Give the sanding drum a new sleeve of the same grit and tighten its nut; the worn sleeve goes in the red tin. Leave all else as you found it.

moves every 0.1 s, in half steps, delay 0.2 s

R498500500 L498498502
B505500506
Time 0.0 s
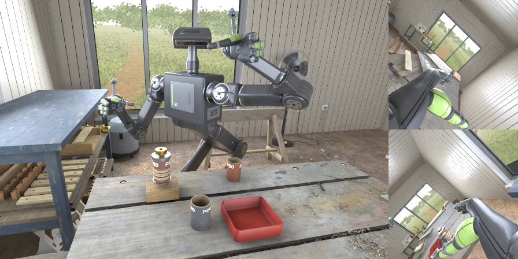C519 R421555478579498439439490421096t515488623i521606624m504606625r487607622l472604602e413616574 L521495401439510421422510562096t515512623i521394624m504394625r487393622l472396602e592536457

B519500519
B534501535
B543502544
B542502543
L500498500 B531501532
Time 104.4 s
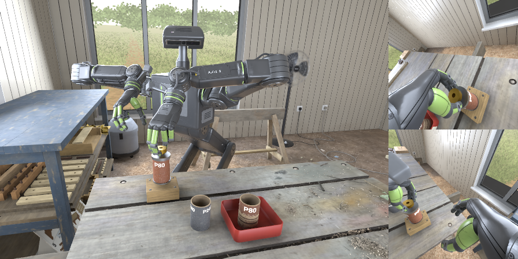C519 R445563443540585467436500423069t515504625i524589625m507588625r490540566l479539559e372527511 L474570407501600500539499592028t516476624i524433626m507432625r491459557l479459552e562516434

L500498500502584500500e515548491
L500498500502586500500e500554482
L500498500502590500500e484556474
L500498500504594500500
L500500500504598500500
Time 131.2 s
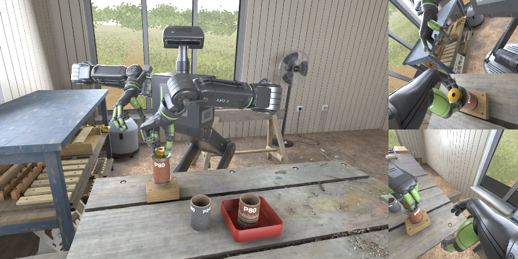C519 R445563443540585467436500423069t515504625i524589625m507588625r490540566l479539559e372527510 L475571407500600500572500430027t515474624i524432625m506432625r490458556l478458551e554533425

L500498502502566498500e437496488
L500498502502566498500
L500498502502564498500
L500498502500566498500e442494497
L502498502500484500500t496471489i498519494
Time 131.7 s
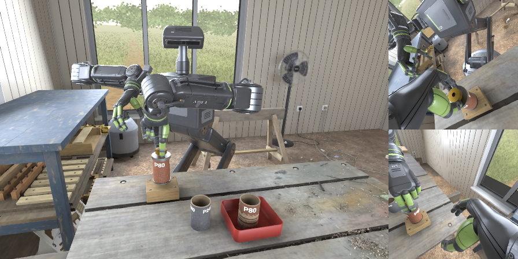C519 R444563443540585467436500423069t515504625i524589625m507588625r490540566l479539559e372527510 L474571407499600500520500402027t517474624i524432625m506433625r490458556l478458551e538533421

hold
hold
hold
hold
L500498502500500500500
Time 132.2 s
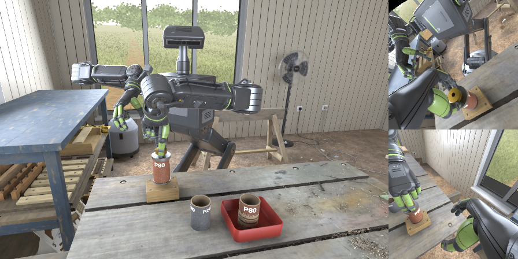C519 R445563443540585467436500423069t515504625i524589625m507588625r490540566l479539559e372527511 L475571407498600500521500402026t514474624i525432625m506432626r490458556l478458551e538533421

hold
hold
hold
L498498502500496498500t500478493i497513496m500513495
L498498504500486496500t500493498i499505499m500505498
L498498504500468496500t500501500i500499500m500499500
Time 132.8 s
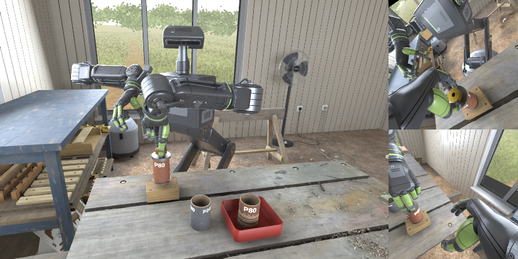C519 R445563443540585467436500423069t515504625i524589625m507588625r490540566l479539559e372527510 L475571407497600499521500402026t514474624i525432625m506432626r490458556l478458551e538534421

L498498504502448498500t500503500i500497500m500497500
L498498502502422500500t501504500i500495500m500495500e571500517
L500498502502402500500t502509500i499490500m500491500r500500503l500501504
L502498504502394500500i499492500m500491500r500501504l500501503
L499498506502394500500t501505501i499496500m500494500r500502507l501502506e583496536
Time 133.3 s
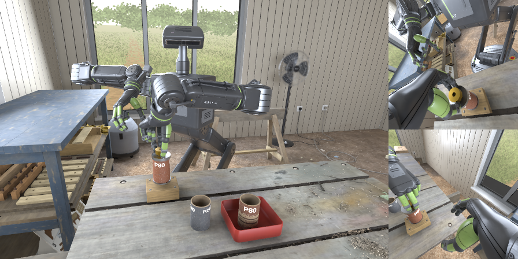C519 R444563443540585467436500423069t515504625i524589625m507588625r490540566l479539559e372527511 L474571407499600499557500418034t513477624i525429625m506429626r490458556l478458551e548534423

L498498504502398500500t501501501i499500500m500498500r500501504l500501503
L498496504500404502500m500502500r500500503l500500503
L498496504500408502500i500501500r500500502l500500502
L498494504502410502500r500501503e522482518
L498496502502412500500r500500502
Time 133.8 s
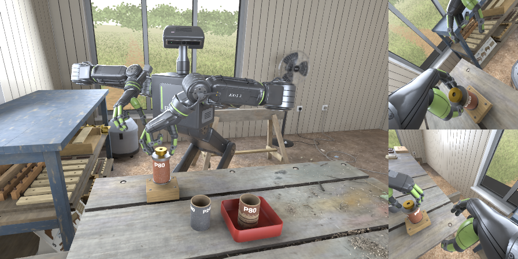C519 R445563443540585467436500423069t515504625i524589625m507588625r490540566l479539559e372527511 L475571407499600499600501499048t515484625i524422625m506421626r490459563l478460557e567533431

L500496502500412500500r500500502l501500501
L498498502500410500500r500500501
L498496502500402500500e451460483
L498496502502396500500l500501501
L498496502500392500500e414448478
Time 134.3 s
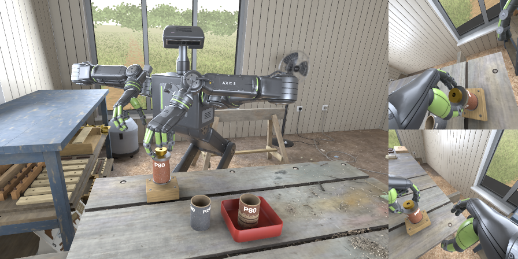C519 R445563443540585467436500423069t515504625i524589625m507588625r490540566l479539559e372527511 L475571407499600500569501573047t515484625i524423625m506422626r490460566l479460559e568527433

L498498502500392500500
L498498500500392500500e397458484
L500500502502394498500e398458495
L500498504502408498500e411458506
L500496504500426498500e430458514
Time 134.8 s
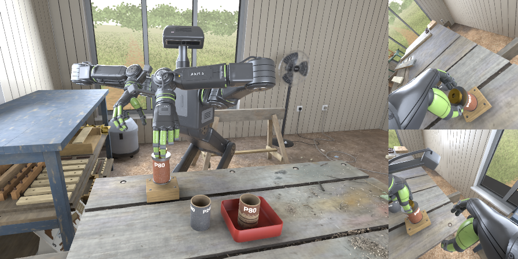C519 R445563443540585467436500423069t515504625i524589625m507588625r490540566l479539559e372527510 L474571407498600499477500597047t515484625i524423625m506422626r490460566l479461560e545515427

L502496502500456500500
L502498502500484500500
L502500502e496496504
hold
hold
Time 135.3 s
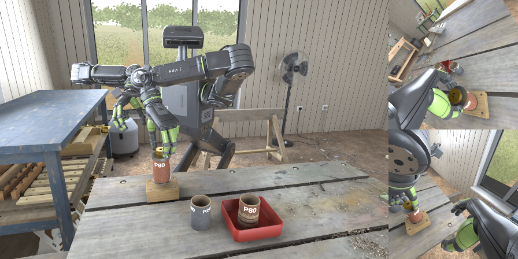C519 R445563443540585467436500423069t515504625i524589625m507588625r490540566l479539559e372527510 L475571407499600499430500571047t515484625i524423625m506422626r490460566l479461560e531508429

Lt500495500i500505500m500505500
hold
Lt500495500i500505500m500506500
Lt500494500i500505500m500506500
Li500505500m500506500
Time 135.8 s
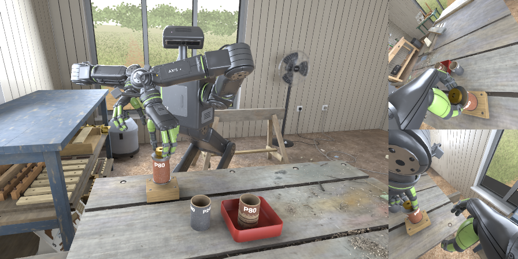C519 R445563443540585467436500423069t515504625i524589625m507588625r490540566l479539559e372527511 L475571407499600500430500571040t515481625i524426625m506426626r490460566l479461560e530507430

Lt500494500i500505500m500506500
Lt500500499i500505500m500501500
Lt501486496i499506498m500507497r500500499l500499499
Lt503471490i498512496m499513494r500500497l501500497
Lt503466488i498514495m499515493
Lt503471491i498512497m500513495r500500497l501499497
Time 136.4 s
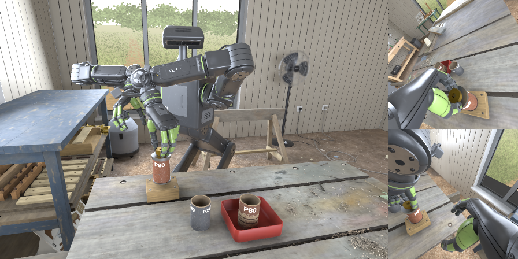C519 R445563443540585467436500423069t515504625i524589625m507588625r490540566l479539559e372527511 L475571407499600500430500571029t515476624i524433625m506432625r490460566l478461559e530507430

L500496502500516500500m500513495r500500497l501499497
L500496504500532500500r500500497
L500496504500540500500i498513496r500500497l500500498
L500496502500544500500
L500496502500544500500t500473491r500499497l500500498
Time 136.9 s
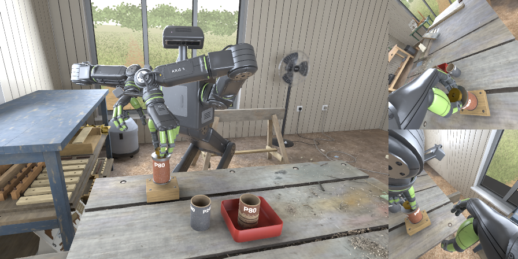C519 R445563443540585467436500423069t515504625i524589625m507588625r490540566l479539559e372527511 L475571408499600500441500581027t517474624i524432625m506432625r490460561l479460555e533507430

L500496502498542502500
L500496502498542502500t499471490i498515496m500514495r500499498l500499498e542506504
L500496502500542500500t499467488i498516495m500516494r499499498
L500496502500532500500t499464485i498518494m500517493
L500496502500522500500t499463484i497519493m500518492r499499499l500499499
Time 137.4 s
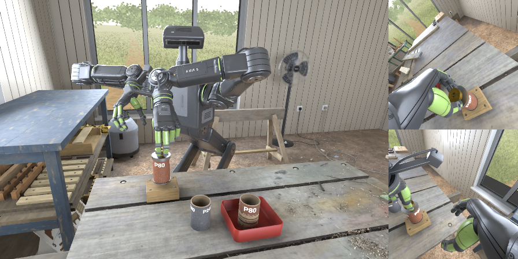C519 R445563443540585467436500423069t515504625i524589625m507588625r490540566l479539559e372527511 L475571407499600500478500597027t518474624i524432625m505433625r490459558l479460552e543510430

L498496502498516500500r500498499
L498496502498516500500t497463484m501517492
L498496502500516500500
L498496502500514500500t495463484
L498496502500514500500
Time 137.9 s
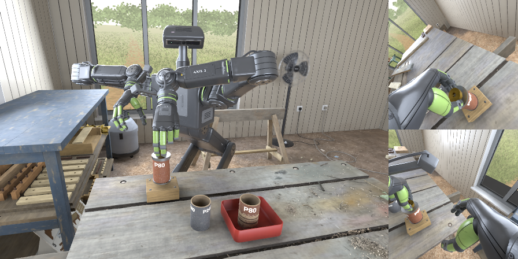C519 R445563443540585467436500423069t515504625i524589625m507588625r490540566l479539559e372527510 L475571407499600500496500600026t520474624i523432625m505434625r490457556l478458551e549512430

L498496502500516502500
L498496502500516502500t493463484
L500498502500498500500
hold
Lt492463484i499519494m500516493
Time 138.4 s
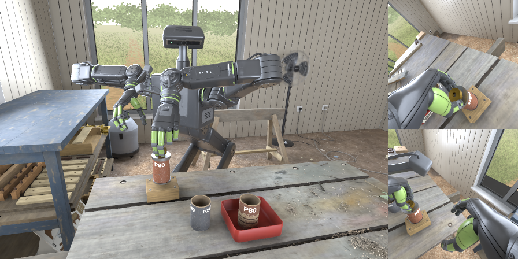C519 R445563443540585467436500423069t515504625i524589625m507588625r490540566l479539559e372527510 L475571407498600500507500600026t520474624i523432625m506434625r490457556l478458551e553514431

hold
hold
L498496502500520500500
L498496500498536500500t492463483i497518494
L498494500498528500500
hold
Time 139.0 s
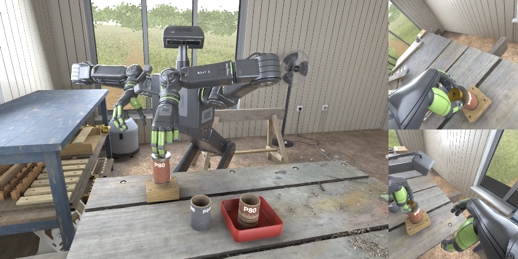C519 R445563443540585467436500423069t515504625i524589625m507588625r490540566l479539559e372527510 L475571407499600500505500600026t519474624i525432625m505433625r490457556l478458551e553514431

L498496502500506500500t491463484
hold
hold
L498492502t496471490i498514496m500512495
Lt496490498i499505499m500504499
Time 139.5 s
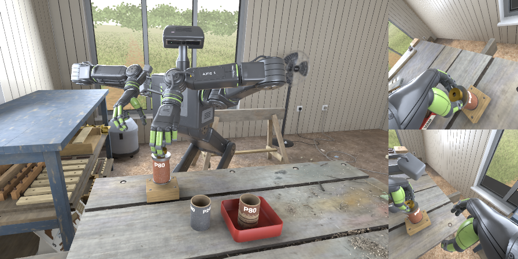C519 R445563443540585467436500423069t515504625i524589625m507588625r490540566l479539559e372527510 L475571407499600500520500598026t519474624i524432625m505434625r490457556l478458551e556516431

L498490502t500501500i500499500m500499500
L498488502t500503500i500497500m501497500
L498476502t500504500i500495500m500495500
L500466502498500500500t498516499i500484500m501483499r500502503l500501504
L508460501494496503500t497525499i500477500m501476500r500501503l500501503
L518458496489492509500t497519499i500483500m501481500r500502506l501502506e525492516
L531456491485488513500t498509500r500501504l500500503
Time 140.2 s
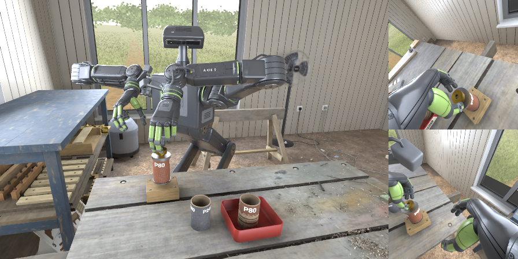C519 R445563443540585467436500423069t515504625i524589625m507588625r490540566l479539559e372527511 L475566407499600499521501598041t519481625i524425625m505426625r490457556l478459551e557515432

L541456486480486516500t499500500l500500503
L546460484476486518500r500500502l500500502
L548464482474484518500r500500502
L550468481474484520500r500500502
L552472481476484520500r500500502l501500501
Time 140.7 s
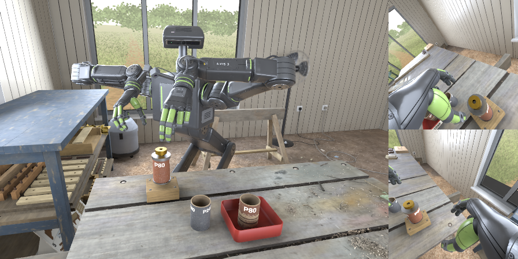C519 R445563443540585467436500423069t515504625i524589625m507588625r490540566l479539559e372527511 L483555403487598483509518598076t515499624i524408626m506408625r490459562l478460557e568517437

L550476483478486516500
L544480484483488512500r500500502
L533490487487490511500r500501501l500501501
L525498490489492507500
L513502495
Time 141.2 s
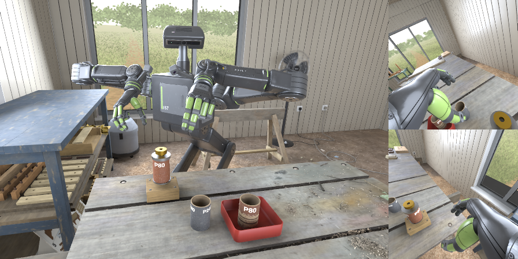C519 R445563443540585467436500423069t515504625i524589625m507588625r490540566l479539559e372527511 L495549397477590462492537593076t515499624i524408626m506408625r490459565l479460559e581528443

hold
hold
hold
hold
hold
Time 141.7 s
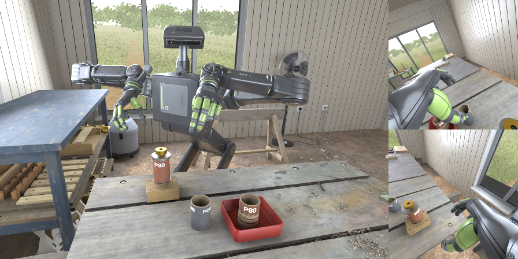C519 R445563443540585467436500423069t515504625i524589625m507588625r490540566l479539559e372527511 L500549395475586456487542590076t515499624i524408626m506408625r490460566l478461560e583531444

hold
hold
hold
hold
hold
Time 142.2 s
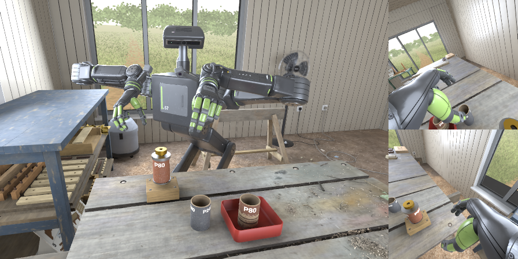C519 R445563443540585467436500423069t515504625i524589625m507588625r490540566l479539559e372527511 L500549395475586456487542590076t515499624i524408626m506408625r490460566l478461560e583531444

done
